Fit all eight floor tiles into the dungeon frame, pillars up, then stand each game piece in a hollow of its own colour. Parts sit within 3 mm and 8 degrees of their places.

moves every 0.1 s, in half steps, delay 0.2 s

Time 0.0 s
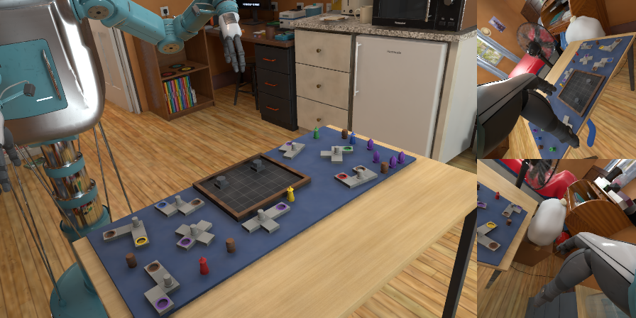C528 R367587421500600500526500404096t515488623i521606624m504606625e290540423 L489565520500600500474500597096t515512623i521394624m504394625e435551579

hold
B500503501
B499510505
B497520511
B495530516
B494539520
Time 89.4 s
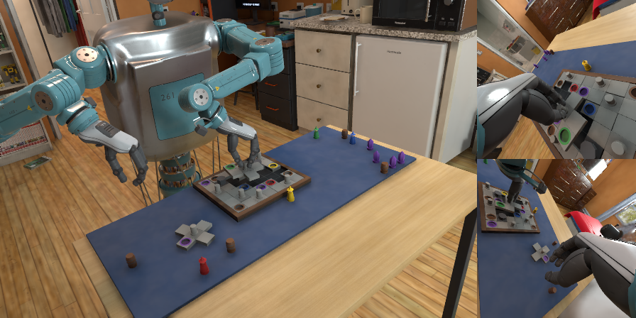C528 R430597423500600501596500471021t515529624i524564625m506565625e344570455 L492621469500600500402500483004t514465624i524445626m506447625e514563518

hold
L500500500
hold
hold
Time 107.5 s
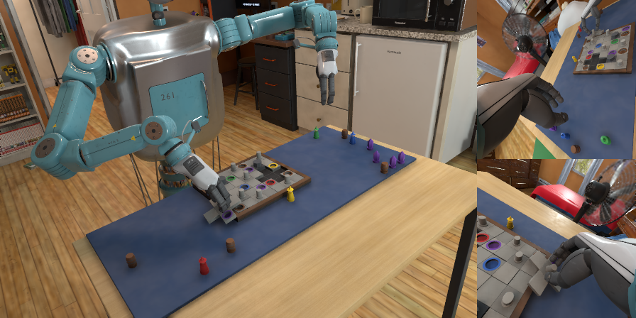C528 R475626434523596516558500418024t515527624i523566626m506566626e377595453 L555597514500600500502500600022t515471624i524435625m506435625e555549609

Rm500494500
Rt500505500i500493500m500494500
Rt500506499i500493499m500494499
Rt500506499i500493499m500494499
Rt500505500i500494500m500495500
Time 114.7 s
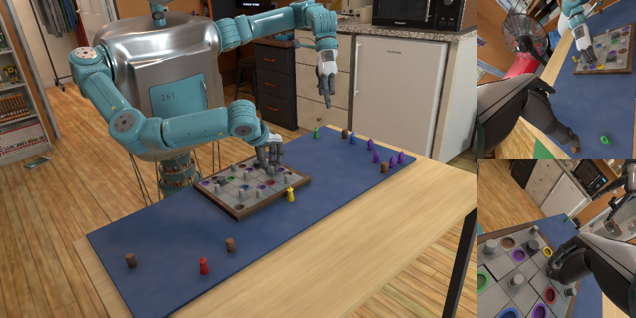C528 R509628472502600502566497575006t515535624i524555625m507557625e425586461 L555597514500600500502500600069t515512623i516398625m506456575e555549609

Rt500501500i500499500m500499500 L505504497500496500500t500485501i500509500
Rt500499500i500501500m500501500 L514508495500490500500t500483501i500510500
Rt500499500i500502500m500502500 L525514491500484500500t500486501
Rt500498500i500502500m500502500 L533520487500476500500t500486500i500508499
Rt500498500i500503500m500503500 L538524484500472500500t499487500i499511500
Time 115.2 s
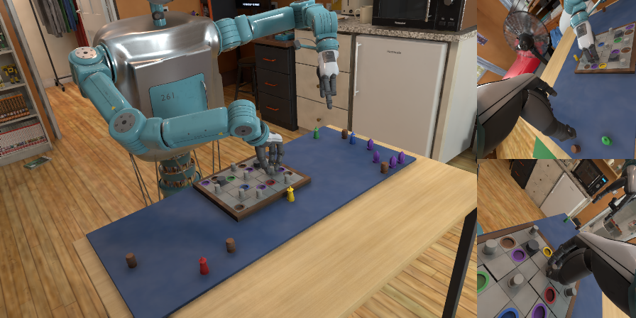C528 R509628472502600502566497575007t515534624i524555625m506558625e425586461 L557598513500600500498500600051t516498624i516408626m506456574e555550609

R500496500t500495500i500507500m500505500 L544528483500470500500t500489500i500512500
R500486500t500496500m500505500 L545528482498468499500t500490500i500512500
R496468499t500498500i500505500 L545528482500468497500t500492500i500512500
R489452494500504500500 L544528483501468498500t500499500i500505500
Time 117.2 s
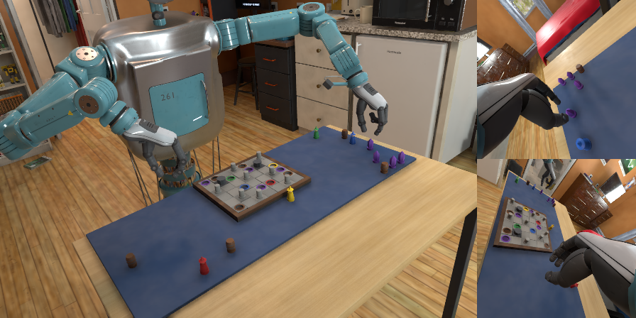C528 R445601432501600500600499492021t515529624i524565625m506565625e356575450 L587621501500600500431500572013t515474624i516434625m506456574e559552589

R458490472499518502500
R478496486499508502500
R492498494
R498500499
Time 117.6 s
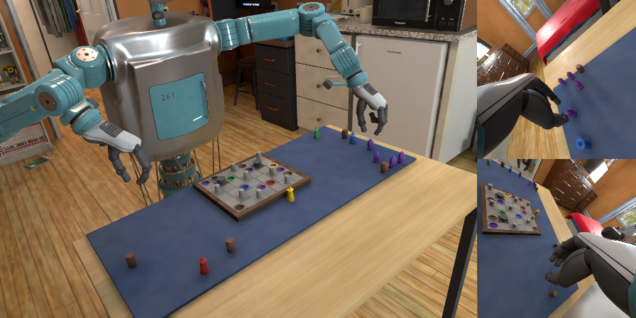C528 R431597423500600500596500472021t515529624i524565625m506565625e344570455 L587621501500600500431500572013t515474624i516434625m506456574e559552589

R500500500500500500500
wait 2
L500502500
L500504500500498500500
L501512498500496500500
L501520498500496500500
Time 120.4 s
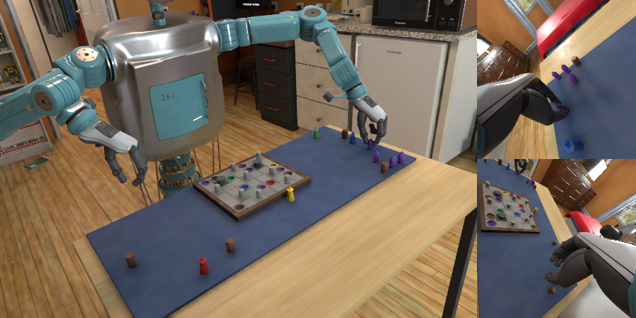C528 R430597422500600500596500471021t515529624i524565625m506565625e344570455 L587630501500600500429500570002t515465624i515439625m506456572e559556586

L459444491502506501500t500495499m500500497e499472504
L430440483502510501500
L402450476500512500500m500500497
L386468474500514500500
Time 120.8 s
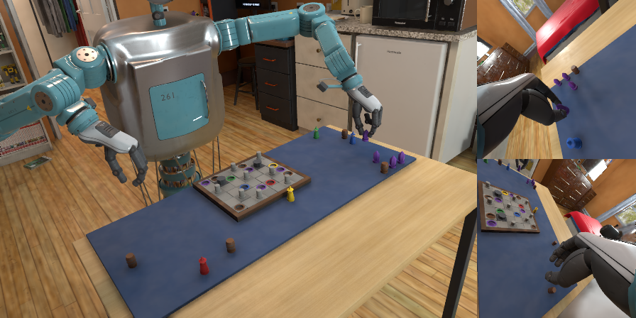C528 R430597422500600500596500471021t515529624i524565625m506565625e344570455 L581620500500600500431500572002t515465624i516439625m507456569e559552588

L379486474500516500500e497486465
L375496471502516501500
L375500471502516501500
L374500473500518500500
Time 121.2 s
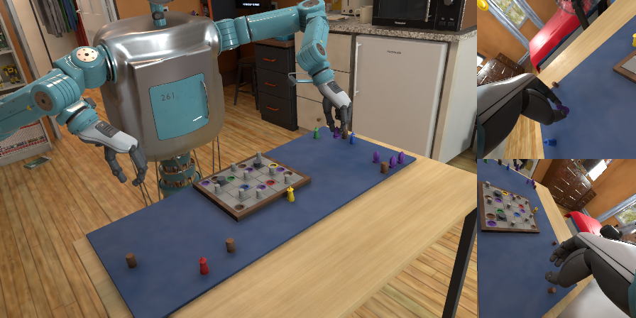C528 R430597422500600500596500471021t515529624i524565625m506565625e344570455 L556614494500600500439500579002t515465624i516439625m507456566e559549584

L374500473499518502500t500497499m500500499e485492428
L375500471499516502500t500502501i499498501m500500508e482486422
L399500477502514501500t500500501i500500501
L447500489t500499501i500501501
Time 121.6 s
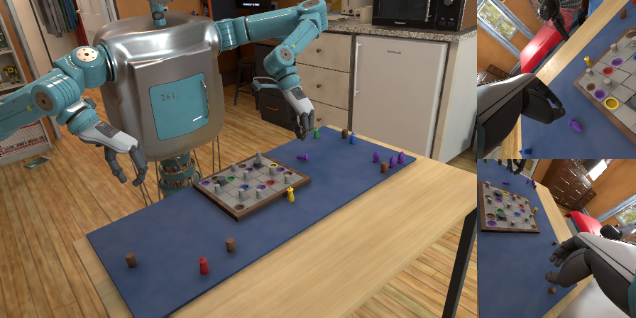C528 R430597422500600500596500471021t515529624i524565625m506565625e344570455 L530614488500600500449500586000t515460623i517444624m507456566e557547571

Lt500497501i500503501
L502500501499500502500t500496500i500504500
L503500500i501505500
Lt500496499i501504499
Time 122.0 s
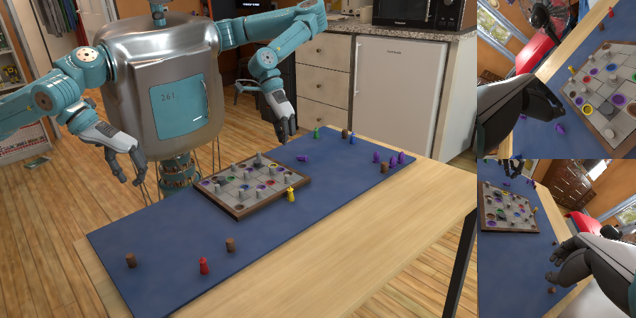C528 R430597422500600500596500471021t515529624i524565625m506565625e344570455 L520614486500600501453499588000t515459625i516444626m507456574e554546562

L500500500i501504498m500500499
Lt500502499i499498499
Lt500510500i499490500m500501500
Lt500514500i499488500m500500501
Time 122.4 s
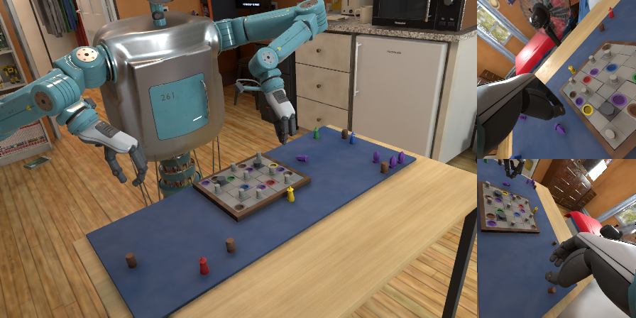C528 R430597422500600500596500471021t515529624i524565625m506565625e344570455 L520614486500600500453500588000t515458625i517447626m507456574e554546562

Lt500513500i499490500
hold
hold
Li500499500
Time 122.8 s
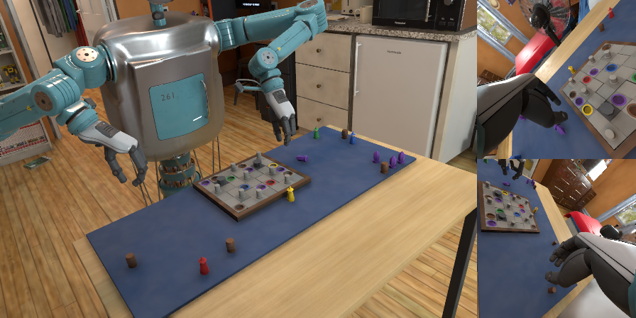C528 R430597422500600500596500471021t515529624i524565625m506565625e344570455 L520614486500600500453500588011t515471624i515435625m507456574e554546562

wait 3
L500500500501502498500t500502500i500498500
L502500501502506494500
L503502505505518487500
L504502508510530477500
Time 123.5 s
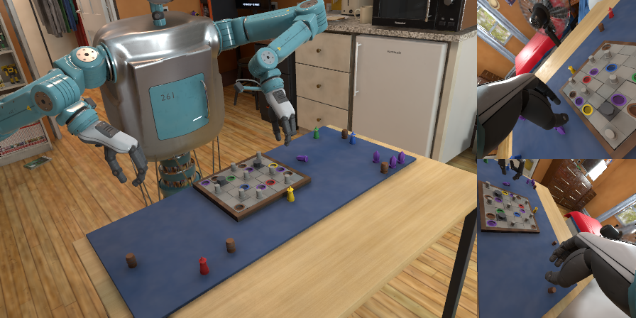C528 R430597422500600500596500471021t515529624i524565625m506565625e344570455 L520614486500600501453500588014t515474624i515433625m507456574e554546562

L507504511512540469500
L509506515510546462500
L509506517508550458500e496482499
L511506519503550457500e499482507
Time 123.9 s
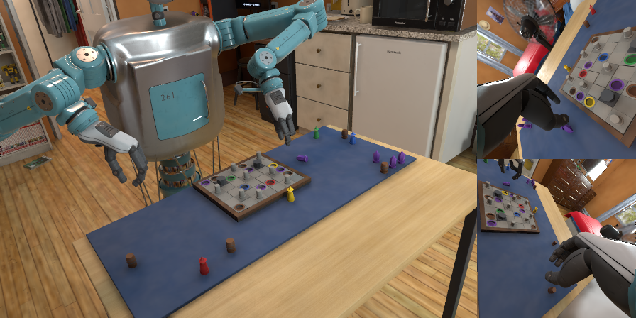C528 R430597422500600500596500471021t515529624i524565625m506565625e344570455 L521615488516599505472500596016t515475624i515432625m507456574e554544562

L511506519500550457500
L511508519495550458500
L512510520492552458500e518534542
L513514523488550460500e525564565
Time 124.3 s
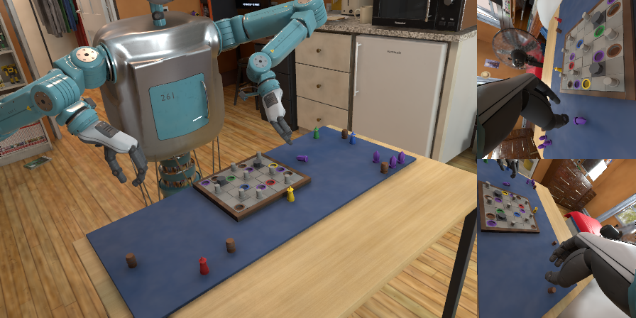C528 R430597422500600500596500471021t515529624i524565625m506565625e344570455 L525616491547588496509500600016t515475624i515432625m507456574e554541563

L514526521486546463500e523578574
L514536518483540469500e514570570
L509544512489528479500e506560551
L505542507493516487500e501550531
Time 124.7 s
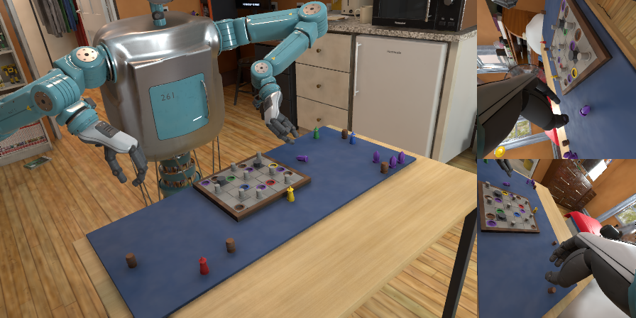C528 R430597422500600500596500471021t515529624i524565625m506565625e344570455 L528618495564570469544500590016t515475624i515432625m507456574e558552575

L502532504
L502518501498502499500
L500506500
hold
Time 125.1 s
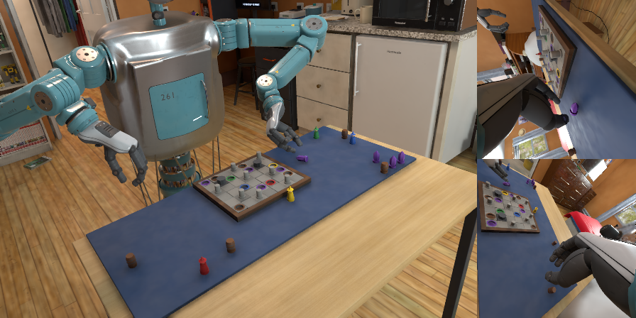C528 R430597422500600500596500471021t515529624i524565625m506565625e344570455 L529626496566561456556500583016t515475624i515432625m507456574e559563582

hold
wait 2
L501500498
L501502498
L502504497
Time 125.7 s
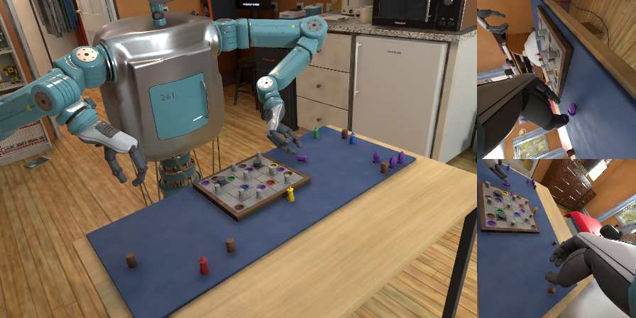C528 R430597422500600500596500471021t515529624i524565625m506565625e344570455 L529627496566561455556500583016t515475624i515432625m507456574e559563582

L504508498502500501500
L505510497
L505510497
L507508495
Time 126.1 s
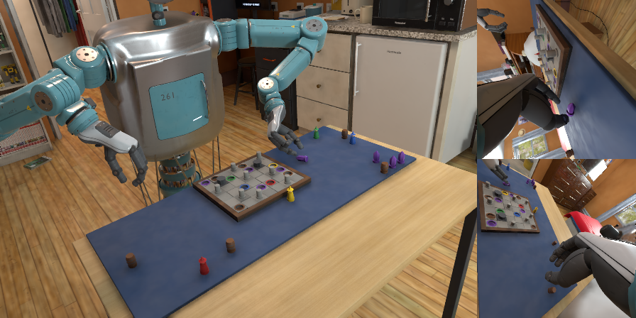C528 R430597422500600500596500471021t515529624i524565625m506565625e344570455 L530628496565561456556500583016t515475624i515432625m507456574e559564582

L508508496500502503500
L505510497
L505510497
L505510497502500501500
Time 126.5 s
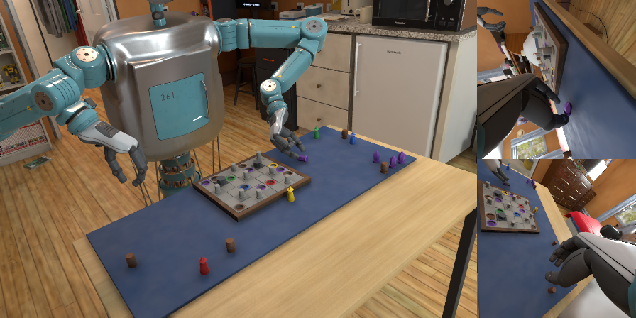C528 R430597422500600500596500471021t515529624i524565625m506565625e344570455 L532630495565562455557500582016t515475624i515432625m507456574e559564582

L507508495
L507508495
L505508497
L507508498
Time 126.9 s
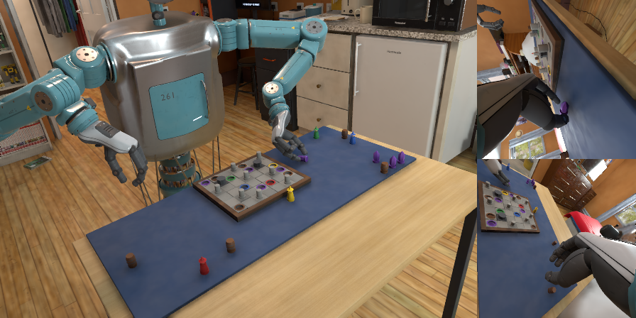C528 R430597422500600500596500471021t515529624i524565625m506565625e344570455 L533632494564563456557500582016t515475624i515432625m507456574e558565582

L504506498502500501500
L503504500
L501502498
hold
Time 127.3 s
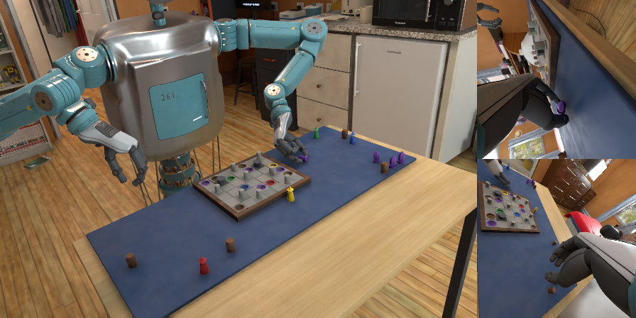C528 R430597422500600500596500471021t515529624i524565625m506565625e344570455 L534634493564563456557500582016t515475624i515432625m507456574e558565582

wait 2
Lt500495500i500504500
hold
Li500504500
Lt500496500i500505500
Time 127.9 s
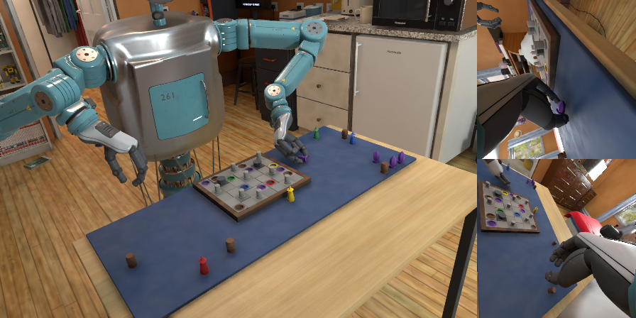C528 R430597422500600500596500471021t515529624i524565625m506565625e344570455 L534634493564564456557500582013t515473624i515434625m507456574e558565582

Lt500497500
Lt500497500i500505500
Lt500496500i501505500
Lt500499499i500502499
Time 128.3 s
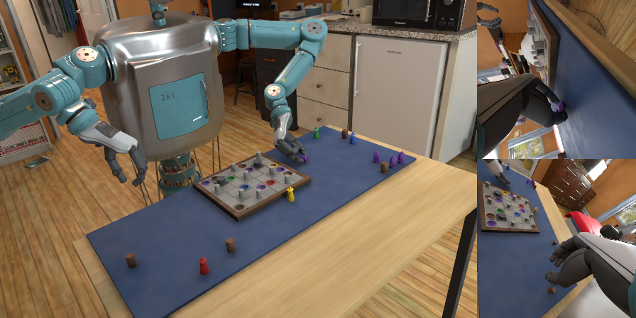C528 R430597422500600500596500471021t515529624i524565625m506565625e344570455 L534634493564564456557500582006t515469624i515438626m507456574e558565582

Lt500495498i501505498m500500497
hold
L500498500t500494499i501505499m500500497
L500494500t500495499i500504499m500500497
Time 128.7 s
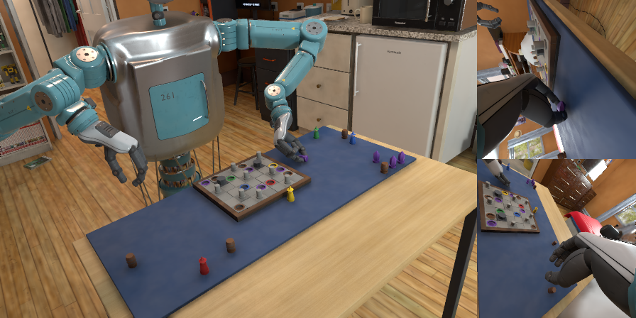C528 R430597422500600500596500471021t515529624i524565625m506565625e344570455 L534634493564564456557500582005t515468624i516441625m507456573e558565582

L500480500500500503500t500497500i500503500m500500497
L501460498505500507500i500503499m500500497
L505442497512498517500
L509430495521496529500e501416508
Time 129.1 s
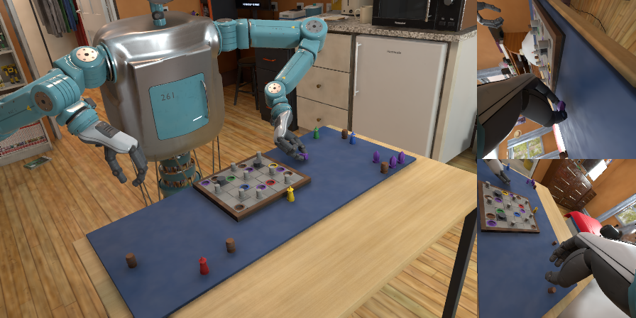C528 R430597422500600500596500471021t515529624i524565625m506565625e344570455 L534631493563565457557500582005t515468624i516440626m507456569e558564582

L508434493524496537500e496404502
L506450492526496541500e489406489
Re500502500 L509466492528494542500e481402475
L511476493524494537500t500494498i500504499
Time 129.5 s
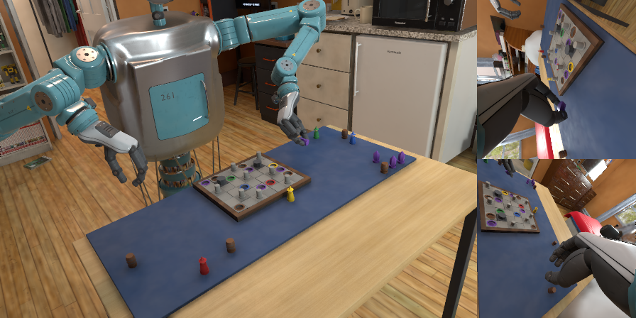C528 R430597422500600500596500471021t515529624i524565625m506565625e344570455 L535618493548582469555500583005t515468624i516441625m507456568e559549584

L509486495519494530500i501505499m500500499e476432469
L509494495516494528500m500500498e486466476
L509498495516494528500t500497499i500504499m500500499e501510488
L509500492521494534500e519556502
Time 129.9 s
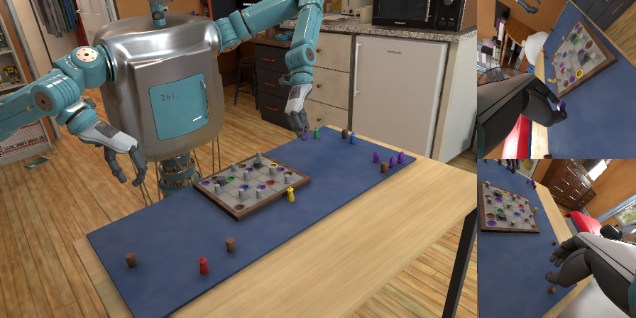C528 R430597422500600500596500471021t515529624i524565625m506565625e344570455 L536614492526595484552500585004t515467624i516440625m507456568e554531579

Re500502500 L512502491529494548500m500500501e522582497
L516502492531494557500
L515502491530492559500
L513512490530492559500
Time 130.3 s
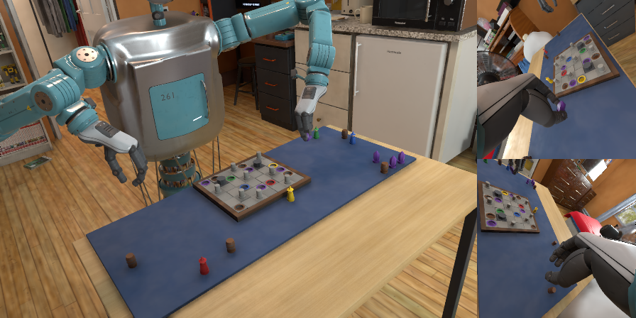C528 R430597422500600500596500471021t515529624i524565625m506565625e344570455 L538615491498600502548499588004t515468624i516441625m507456567e557540577

L513526490530492559500e492584443
L515542491527494554500e484600439
L515558494523494548500t501495499i501504499e472602435
L510562497517494536500t501494499i501505499m500500499e467586441
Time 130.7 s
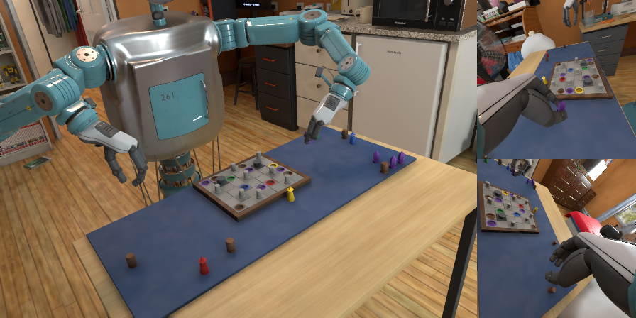C528 R430597422500600500596500471021t515529624i524565625m506565625e344570455 L539618489456587522544500590004t515468624i516441625m507456568e556555567

L504556498513496523500e467566454
L503540500507498511500t500494499i501506498m500500498e475544470
L503524500
Lt500495499i501505499
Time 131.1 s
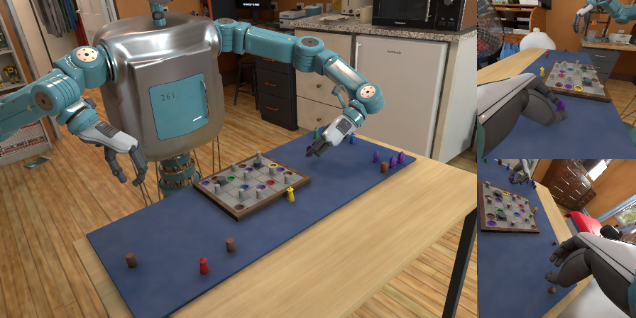C528 R430597422500600500596500471021t515529624i524565625m506565625e344570455 L540629489436571529541500591004t516467624i516441626m507456567e550573555

L500502500i500504499
Lm499500501
hold
hold
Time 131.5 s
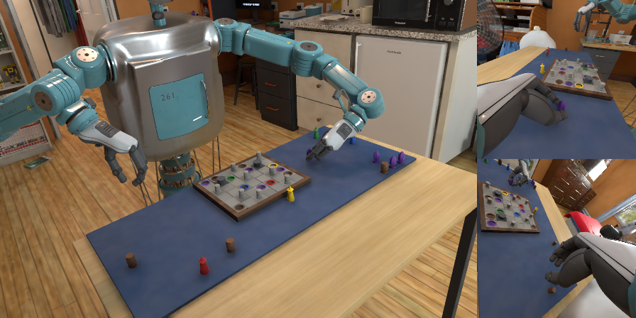C528 R430597422500600500596500471021t515529624i524565625m506565625e344570455 L540631489436571529541499591004t516467624i516441626m507456566e548576553

hold
Lt500496499i501504499
Lm500500501
hold
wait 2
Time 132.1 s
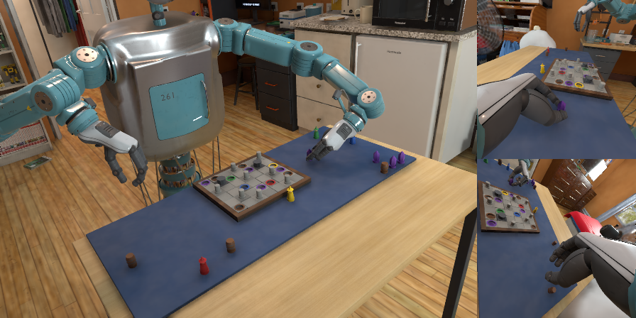C528 R430597422500600500596500471021t515529624i524565625m506565625e344570455 L540631489436571529541499591004t516467625i516441626m506456567e548576553

L500504500
L500510500
L500512500
L500510500e494516498
L500506500
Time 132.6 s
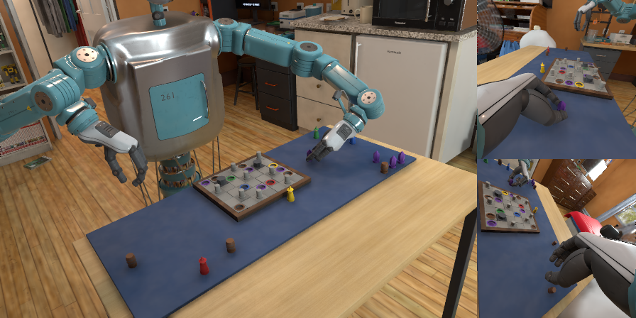C528 R430597422500600500596500471021t515529624i524565625m506565625e344570455 L540632489436571529541499591004t516467625i516441626m506456567e548577553

L500504500
hold
hold
L500502500t500497499i500503499
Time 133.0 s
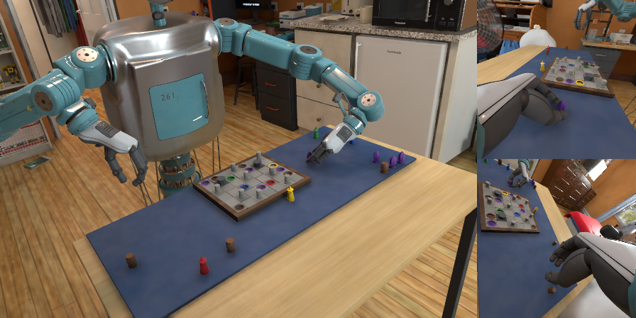C528 R430597422500600500596500471021t515529624i524565625m506565625e344570455 L540633489436571529541499591004t516467625i516441626m506456567e547579553

Lt500499500i500501500
Lt500501500i500499500
Lt500501500i500498500
Lt500502500i500498500
Lt500503500i500497500
Lt500505500i500494500m500500501
Lt499503500i499495500m500501503
Li499497500m500502504
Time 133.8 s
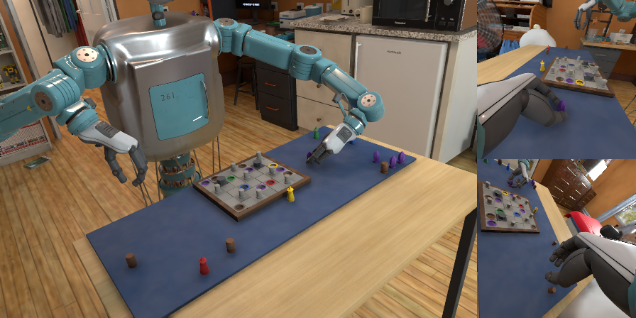C528 R430597422500600500596500471021t515529624i524565625m506565625e344570455 L540633489436571529541499591008t516470625i516438626m506456568e547579552

Lm500501504
L500498500
L500494500m500500502
L500488500t500499500i500501500m500499502
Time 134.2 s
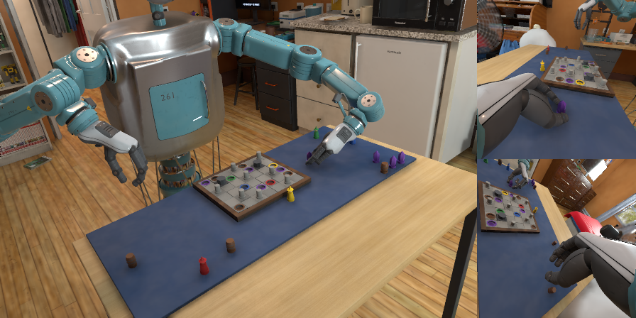C528 R430597422500600500596500471021t515529624i524565625m506565625e344570455 L540633489436571529541499591012t515473625i515434626m506457572e547579552

L500470500498496496500
L500452500495492491500
L499440502492486481500
L496438505489480471500
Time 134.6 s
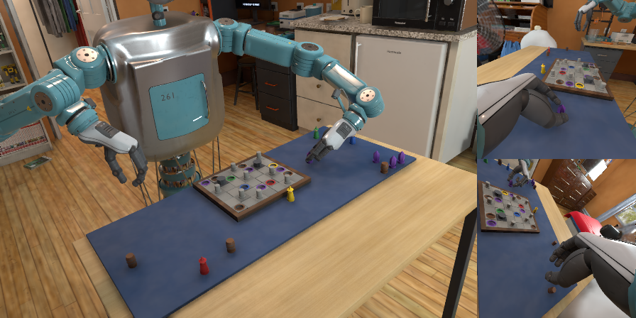C528 R430597422500600500596500471021t515529624i524565625m506565625e344570455 L540629489437573527539499592012t515472625i515434626m506456574e549577555

L495448506488472460500e534436596
L492464507487466452500
L491480505489466449500
L489490504491466450500
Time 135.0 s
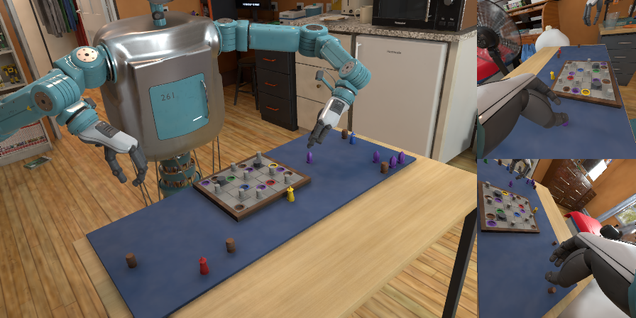C528 R430597422500600500596500471021t515529624i524565625m506565625e344570455 L540618489454588512523498597012t515472625i515434626m506456574e557566573

L489498501496470454500
L489502501498472458500
L493510499500478467500
L497518498499486479500
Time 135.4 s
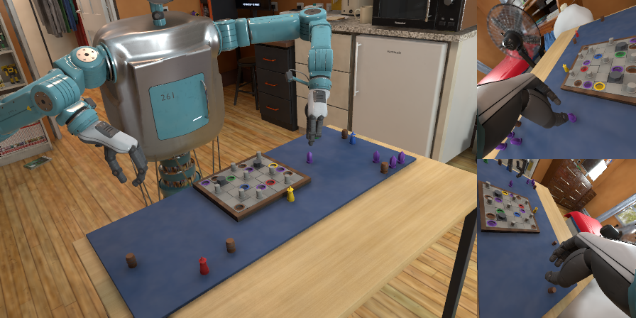C528 R430597422500600500596500471021t515529624i524565625m506565625e344570455 L539617489487599501499499600012t515472625i516434626m506456574e559555583

L501520498500492490500
L500514500
L500506500
hold
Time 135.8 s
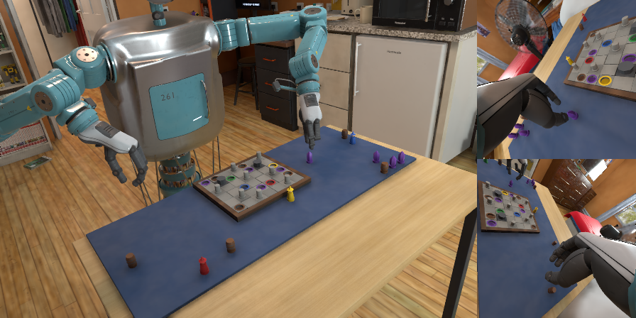C528 R430597422500600500596500471021t515529624i524565625m506565625e344570455 L539620489500600500489500599012t515472625i515434626m506456574e559554581

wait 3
L500502500500496500500t500501500i500499500
L500504500500488500500
L499512502500476500500
L499520502500468500500
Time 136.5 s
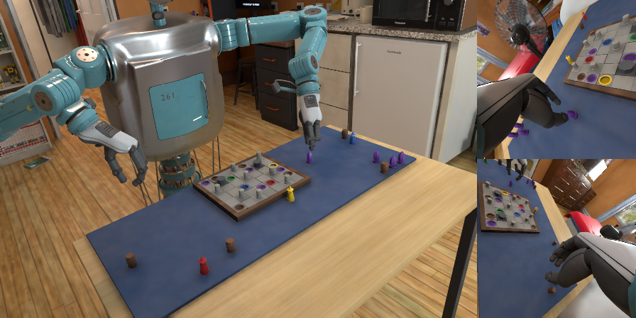C528 R430597422500600500596500471021t515529624i524565625m506565625e344570455 L539621489500600500488500599012t515472625i516434626m506456574e559555581

L499528502500472500500
L500530500498482499500
L500528500498492499500
L499524502500498500500e499506494
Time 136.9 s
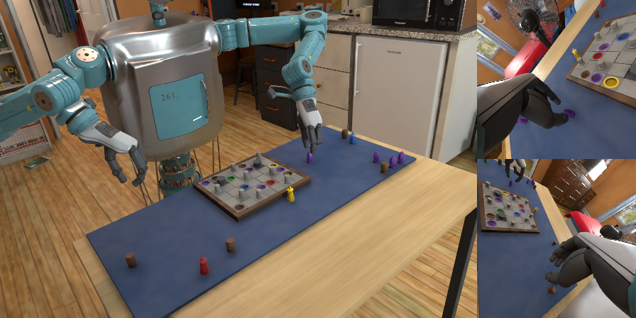C528 R430597422500600500596500471021t515529624i524565625m506565625e344570455 L539624490500600500472500596013t515473625i516434626m506456574e559558579

L500516500
L500508500
hold
hold
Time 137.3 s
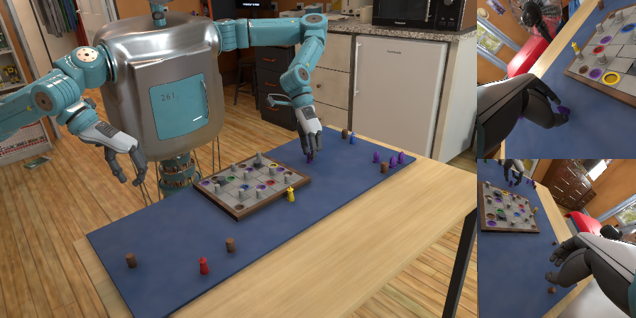C528 R430597422500600500596500471021t515529624i524565625m506565625e344570455 L539630490500600500466500594013t515473625i516433626m506456574e558560577

hold
Lt500494500i500506500
hold
Lt500494500i500507500
Lt500494500i500507500
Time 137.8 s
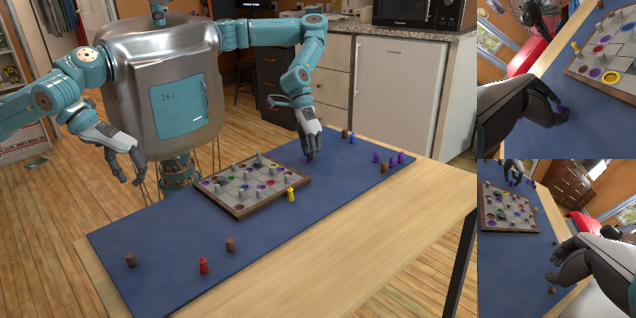C528 R430597422500600500596500471021t515529624i524565625m506565625e344570455 L539630490500600500466500594009t515470625i516436626m506456574e558560577

Lt500495500i501507500
Lt500496498i501505498
Lt500494498i501507497m500500497
Lt501493497
